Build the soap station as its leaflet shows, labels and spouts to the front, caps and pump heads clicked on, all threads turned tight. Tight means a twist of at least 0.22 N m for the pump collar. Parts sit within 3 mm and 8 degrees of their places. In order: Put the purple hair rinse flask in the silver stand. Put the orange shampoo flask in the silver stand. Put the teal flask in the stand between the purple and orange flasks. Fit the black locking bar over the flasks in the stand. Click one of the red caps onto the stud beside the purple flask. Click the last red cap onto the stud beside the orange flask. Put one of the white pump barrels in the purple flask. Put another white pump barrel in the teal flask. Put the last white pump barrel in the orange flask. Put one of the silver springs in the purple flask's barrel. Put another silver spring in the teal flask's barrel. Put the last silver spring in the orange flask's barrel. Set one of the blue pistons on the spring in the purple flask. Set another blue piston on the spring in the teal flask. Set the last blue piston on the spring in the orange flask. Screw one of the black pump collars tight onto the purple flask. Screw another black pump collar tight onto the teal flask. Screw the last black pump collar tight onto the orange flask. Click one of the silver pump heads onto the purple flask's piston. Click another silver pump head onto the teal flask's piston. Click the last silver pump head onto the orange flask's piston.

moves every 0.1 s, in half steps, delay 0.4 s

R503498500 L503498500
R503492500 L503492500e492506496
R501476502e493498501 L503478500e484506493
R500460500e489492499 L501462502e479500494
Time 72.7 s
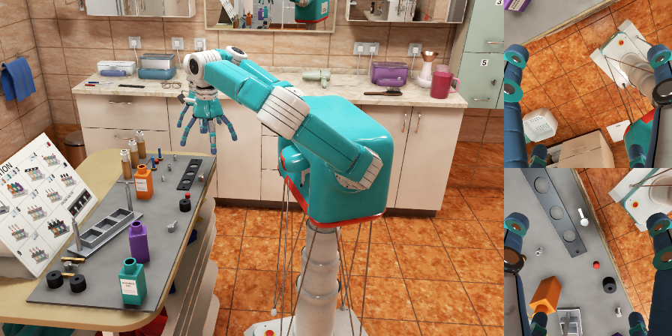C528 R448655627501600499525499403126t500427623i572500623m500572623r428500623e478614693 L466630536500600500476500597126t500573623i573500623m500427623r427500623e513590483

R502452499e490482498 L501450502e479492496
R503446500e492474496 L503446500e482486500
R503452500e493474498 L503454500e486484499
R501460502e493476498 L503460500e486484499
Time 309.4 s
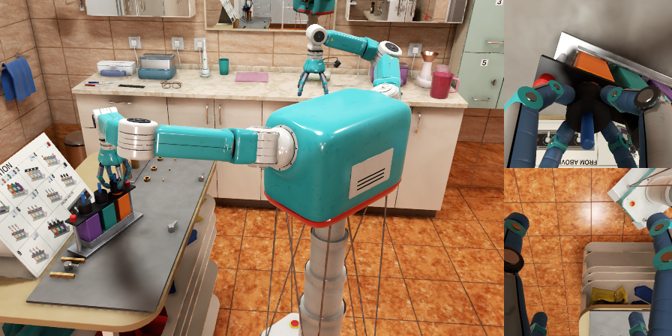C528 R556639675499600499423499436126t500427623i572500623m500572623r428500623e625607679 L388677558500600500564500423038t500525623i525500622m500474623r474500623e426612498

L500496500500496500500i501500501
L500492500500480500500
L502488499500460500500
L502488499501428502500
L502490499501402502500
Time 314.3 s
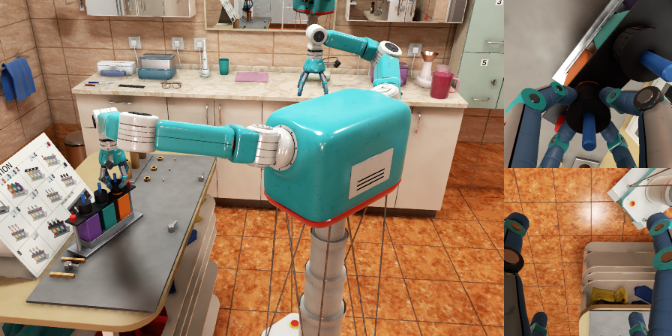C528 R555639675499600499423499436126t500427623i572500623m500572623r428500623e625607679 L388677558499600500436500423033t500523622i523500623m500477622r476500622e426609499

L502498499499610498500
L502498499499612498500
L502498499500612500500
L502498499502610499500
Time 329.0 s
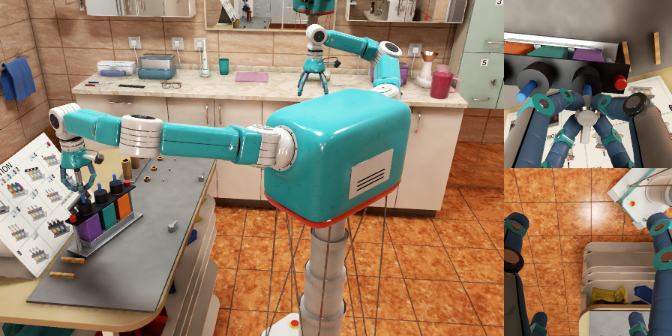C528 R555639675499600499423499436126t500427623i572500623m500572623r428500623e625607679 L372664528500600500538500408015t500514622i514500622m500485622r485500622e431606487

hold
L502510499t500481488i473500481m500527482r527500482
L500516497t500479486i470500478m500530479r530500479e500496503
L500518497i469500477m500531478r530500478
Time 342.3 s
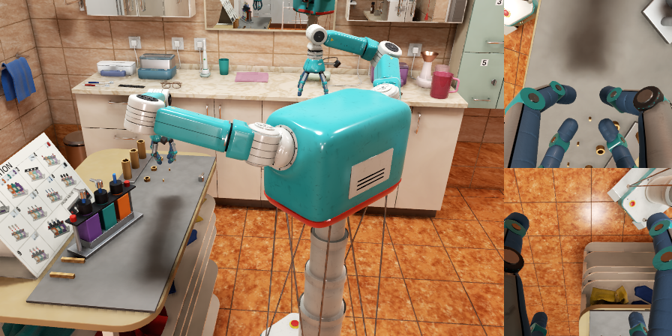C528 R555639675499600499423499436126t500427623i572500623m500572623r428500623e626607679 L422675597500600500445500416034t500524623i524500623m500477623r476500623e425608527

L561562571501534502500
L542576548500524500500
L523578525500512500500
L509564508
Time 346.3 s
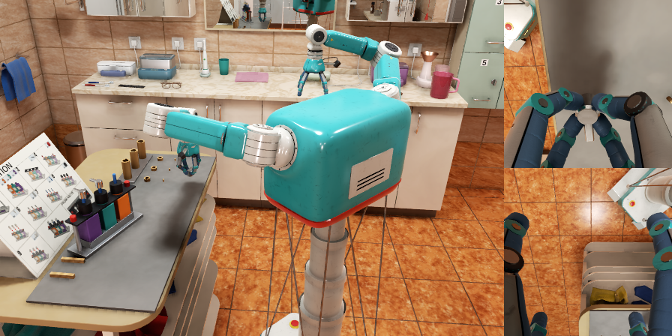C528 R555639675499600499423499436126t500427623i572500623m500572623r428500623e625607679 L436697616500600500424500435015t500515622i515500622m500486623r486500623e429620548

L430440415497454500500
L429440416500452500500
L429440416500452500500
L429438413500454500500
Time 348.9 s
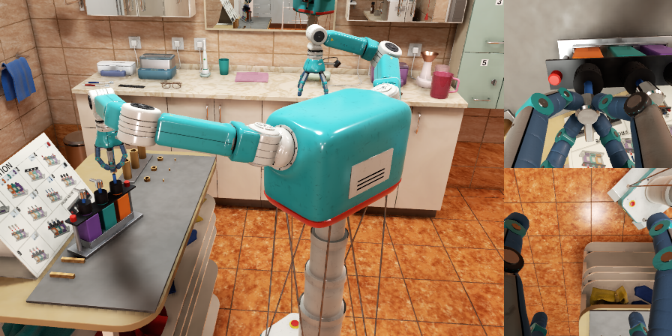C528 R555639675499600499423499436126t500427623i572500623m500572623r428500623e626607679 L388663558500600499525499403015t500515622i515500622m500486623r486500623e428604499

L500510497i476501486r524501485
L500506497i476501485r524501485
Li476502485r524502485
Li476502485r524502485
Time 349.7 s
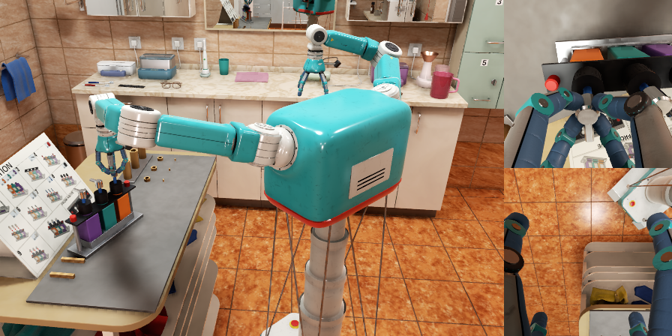C528 R556639675499600499423499436126t500427623i572500623m500572623r428500623e626607679 L387666558500600500523500403015t500514622i515500622m500486623r486500623e427605499

L500522497i469502478r531502477
L500520497i470502478r531502477
L500516497i470502478r531502477
Li470502478r531502477
Li470502478r531502477
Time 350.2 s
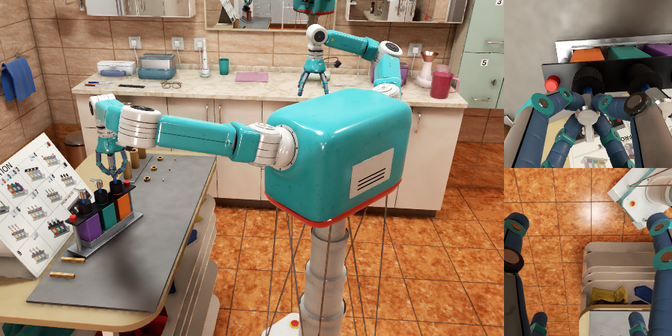C528 R556639675499600499423499436126t500427623i572500623m500572623r428500623e626607679 L388667558500600500524500403015t500514622i515500622m500486622r486500622e427605499

Li470502478r531502477
Lm500531477r532500476
hold
L500510497
L500504497
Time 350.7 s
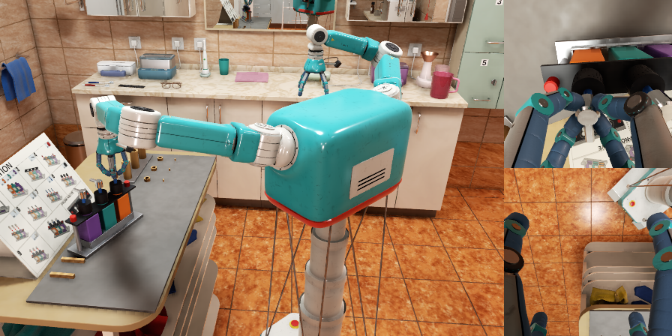C528 R556639675499600499423499436126t500427623i572500623m500572623r428500623e626607679 L388668558499600500524500403015t500514622i515500622m500486622r486500622e427605499

L500502497
L500500497t500483490i476500485m500525484r525500483
Lt500494497i491500496m500509496r510500496
Lt500501500i501500500m500499500r499500500
Lt500502500i502500500m500498500r498500500
Lt500503500i503500500m500497500r497500500
Lt500504500i503500500m500497500r496500500
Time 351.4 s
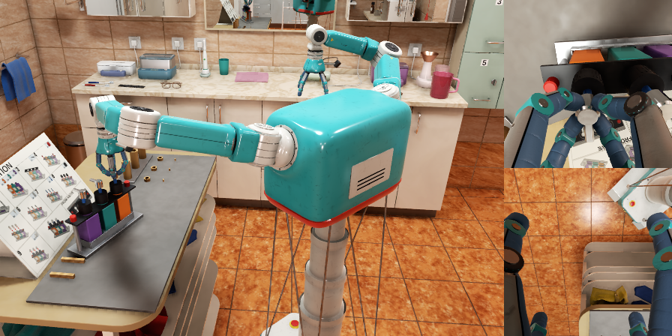C528 R556639675499600499423499436126t500427623i572500623m500572623r428500623e626607679 L387668558500600500524500403015t500514622i515500622m500486622r486500623e427605499

Lt500507500i506500500m500493500r492500500
Lt500505500r494500500
Lm500496500
hold
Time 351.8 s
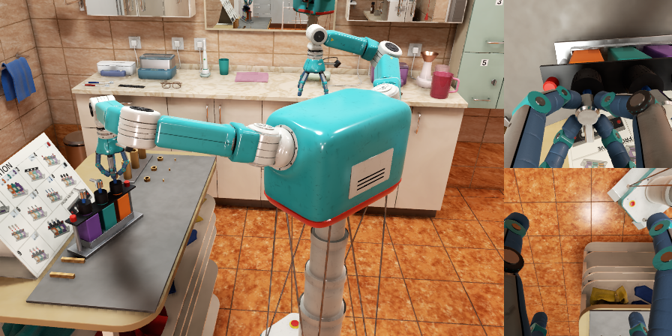C528 R555639675499600499423499436126t500427623i572500623m500572623r428500623e626607679 L387668558500600499524499403021t500517622i518500622m500483623r483500623e427605499

L502494499t500500501i501500501
L502482499
L502466499
L503444497500502500500
L512430495500506500500t500504500i504500500m500495500r496500500
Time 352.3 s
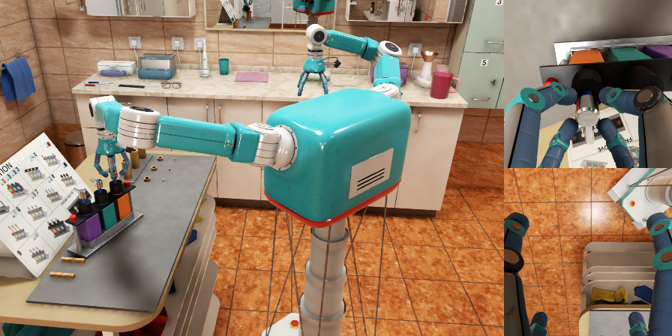C528 R555639675499600499423499436126t500427623i572500623m500572623r428500623e626607679 L387668558500600499524499403032t500523622i523500622m500477623r477500623e427606499

L539430484500516500500t500513500i512500500m500487500r487500500
L565440472500526500500t500518500i518500500m500482500r482500500
L583452466502532499500
L589462463502536499500
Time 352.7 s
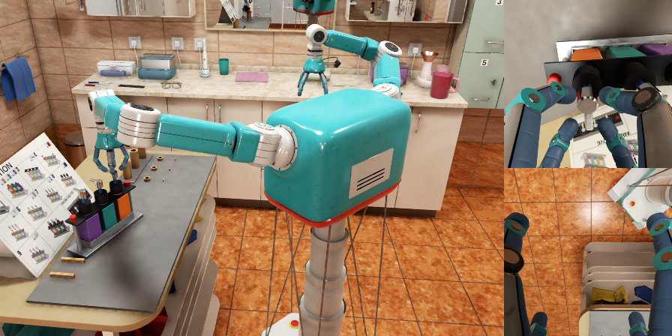C528 R555639675499600499423499436126t500427623i572500623m500572623r428500623e626607679 L388662558500600499523499403032t500523623i524500623m500477623r477500623e428604498

L581470467500534500500
L570474471499530498500
L555480478500522497500
L537488485500514497500
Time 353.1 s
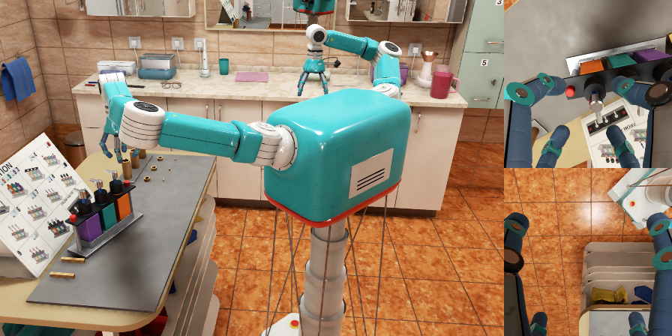C528 R555639675499600499423499436126t500427623i572500623m500572623r428500623e625607679 L400649553500600500506500400063t500539624i538500624m500463623r462500623e432600489

L518492493500508500500
L506496498
hold
hold
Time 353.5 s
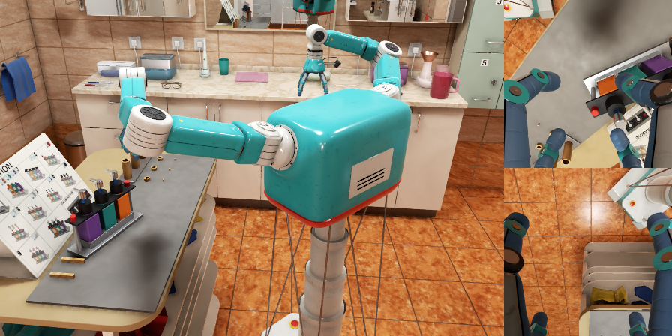C528 R556639675499600499423499436126t500427623i572500623m500572623r428500623e625607679 L415644547500600500484500401069t500541623i542500623m500459623r459500623e437599479

hold
hold
hold
hold
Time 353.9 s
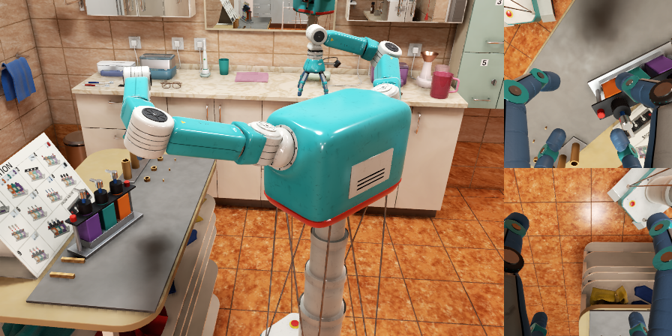C528 R555639675499600499423499436126t500427623i572500623m500572623r428500623e625607679 L418643546499600500480500402069t500541623i542500623m500459623r459500623e438599478

hold
hold
hold
hold
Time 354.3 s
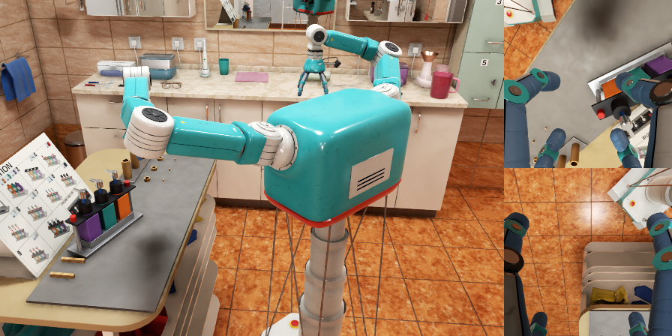C528 R555639675499600499423499436126t500427623i572500623m500572623r428500623e626607679 L418643546500600500480500402069t500541623i542500623m500459623r459500623e438599478

hold
hold
hold
hold
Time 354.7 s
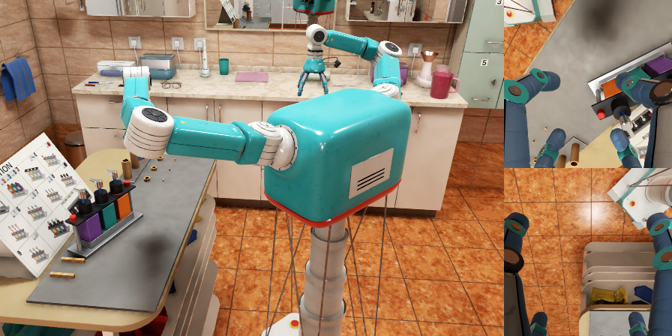C528 R555639675499600499423499436126t500427623i572500623m500572623r428500623e626607679 L418643546500600500480500402069t500541623i542500623m500459623r459500623e438599478

done
